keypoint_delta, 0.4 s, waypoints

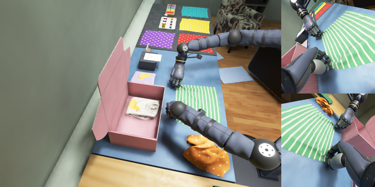R 232 774 789, 0 100 0, -27 0 -96, 0, tips 15 46 120, 18 60 125, 4 58 124, -12 54 122, -28 56 109. L 182 772 544, 0 100 1, -13 1 -99, 3, tips 15 -39 125, 21 -66 125, 4 -49 127, -12 -48 122, -27 -49 109. Base. Camera 1588, 0 73 68, 100 1 0

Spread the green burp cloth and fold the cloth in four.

R498504501502501500502501500t505524487i502479492m501491496r500500500l500500500 L499505500500500504499500495t503469485i500516495m501510494r500498500l500497500 B500500500
